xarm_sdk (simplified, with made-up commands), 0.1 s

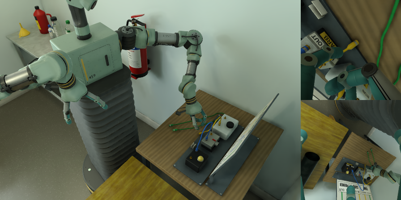R 339 -185 1278, -15 22 -96, -20 95 25, 142, tips 0 -82 147, 71 41 147, -71 41 147. L 480 351 868, 45 -1 -89, -89 -8 -45, 34, tips 0 -29 102, 20 -11 146, -20 -11 146. Base. Camera 1003 -361 1890, -58 43 -69, 63 78 -4
right.set_servo_cartesian([338.5, -185.2, 1277.6, 165.5, -5.7, -166.7])
right.set_gripper_position(850)
right.move_thumb(0.0, -81.8, 146.7)
right.move_index(70.7, 40.8, 146.7)
right.move_middle(-70.7, 40.8, 146.7)
left.set_servo_cartesian([479.7, 351.3, 868.2, -153.3, -2.3, -86.0])
left.set_gripper_position(203)
left.move_thumb(0.0, -28.6, 102.2)
left.move_index(20.3, -11.5, 146.4)
left.move_middle(-20.1, -11.2, 146.4)
base.move(0.0, 0.0, 0.0)

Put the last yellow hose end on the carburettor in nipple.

right.set_servo_cartesian([338.3, -185.2, 1277.5, 165.4, -5.7, -166.7])
left.set_servo_cartesian([479.5, 351.2, 865.8, -152.7, -2.1, -86.6])
left.move_thumb(0.0, -28.7, 102.1)
left.move_index(19.7, -11.0, 145.9)
left.move_middle(-20.7, -11.3, 146.3)
base.move(0.0, 0.1, 0.0)
